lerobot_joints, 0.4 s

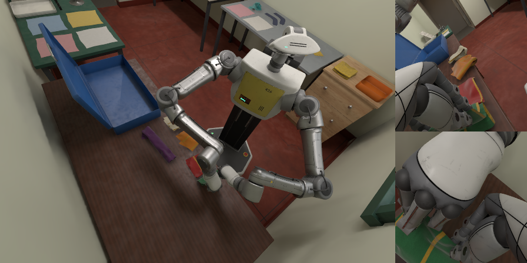R joints 74 34 -75 104 73 -62 16, 593 46 870, -8 -19 -98, 33 92 -21, 0, tips 16 37 135, 25 52 135, 7 55 136, -11 46 60. L joints 46 47 -43 114 104 -71 -48, 513 76 871, -6 -19 -98, 34 92 -20, 0, tips 16 -39 136, 25 -54 136, 8 -55 136, -11 -46 60. Torso joints 679. Base. Camera 915 34 1776, -51 -20 -84, -55 82 14
{"right_j1.pos": 74.2, "right_j2.pos": 33.8, "right_j3.pos": -75.3, "right_j4.pos": 104.2, "right_j5.pos": 72.5, "right_j6.pos": -61.6, "right_j7.pos": 16.1, "right_grip.pos": 0, "right_thumb_x.pos": 16.2, "right_thumb_y.pos": 36.9, "right_thumb_z.pos": 135.2, "right_index_x.pos": 25.3, "right_index_y.pos": 51.9, "right_index_z.pos": 134.9, "right_middle_x.pos": 7.0, "right_middle_y.pos": 54.7, "right_middle_z.pos": 136.0, "right_ring_x.pos": -10.7, "right_ring_y.pos": 46.3, "right_ring_z.pos": 60.0, "left_j1.pos": 46.1, "left_j2.pos": 47.0, "left_j3.pos": -43.4, "left_j4.pos": 113.6, "left_j5.pos": 103.6, "left_j6.pos": -71.1, "left_j7.pos": -48.3, "left_grip.pos": 0, "left_thumb_x.pos": 16.5, "left_thumb_y.pos": -38.7, "left_thumb_z.pos": 135.6, "left_index_x.pos": 25.4, "left_index_y.pos": -54.0, "left_index_z.pos": 135.7, "left_middle_x.pos": 8.0, "left_middle_y.pos": -55.3, "left_middle_z.pos": 136.3, "left_ring_x.pos": -10.9, "left_ring_y.pos": -46.2, "left_ring_z.pos": 59.8, "t1.pos": 678.7, "forward.pos": 0.0, "left.pos": 0.0, "turn_left.pos": 0.0}

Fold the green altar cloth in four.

{"right_j1.pos": 76.0, "right_j2.pos": 28.7, "right_j3.pos": -77.3, "right_j4.pos": 98.0, "right_j5.pos": 73.9, "right_j6.pos": -64.5, "right_j7.pos": 15.3, "right_grip.pos": 0, "right_thumb_x.pos": 18.2, "right_thumb_y.pos": 53.7, "right_thumb_z.pos": 130.1, "right_index_x.pos": 23.0, "right_index_y.pos": 44.1, "right_index_z.pos": 132.0, "right_middle_x.pos": 5.6, "right_middle_y.pos": 46.0, "right_middle_z.pos": 131.6, "right_ring_x.pos": -10.6, "right_ring_y.pos": 45.5, "right_ring_z.pos": 60.6, "left_j1.pos": 42.6, "left_j2.pos": 47.1, "left_j3.pos": -40.7, "left_j4.pos": 108.8, "left_j5.pos": 108.7, "left_j6.pos": -71.6, "left_j7.pos": -56.3, "left_grip.pos": 0, "left_thumb_x.pos": 18.5, "left_thumb_y.pos": -57.5, "left_thumb_z.pos": 129.4, "left_index_x.pos": 23.4, "left_index_y.pos": -46.8, "left_index_z.pos": 132.7, "left_middle_x.pos": 6.3, "left_middle_y.pos": -46.0, "left_middle_z.pos": 130.9, "left_ring_x.pos": -10.8, "left_ring_y.pos": -46.3, "left_ring_z.pos": 59.8, "t1.pos": 678.7, "forward.pos": 0.0, "left.pos": 0.0, "turn_left.pos": 0.0}
